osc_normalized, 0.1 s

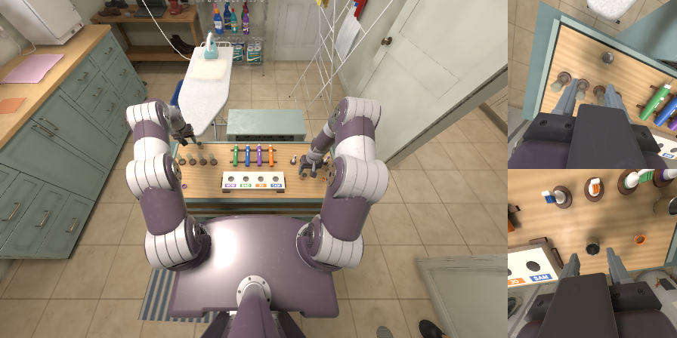R 435 -270 90, 1 0 -100, 0 -100 0, 52. L 588 350 146, 17 4 -99, 21 -98 0, 52. Base. Head 0 60. Camera 10 0 863, 49 0 -87, 0 -100 0

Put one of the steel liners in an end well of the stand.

[0.000, 0.000, 0.000, 0.000, 0.000, 0.000, -0.11, 0.091, -0.037, -0.094, 0.000, 0.000, 0.000, -0.10, 0.000, 0.000, 0.000, 0.000, 0.000]
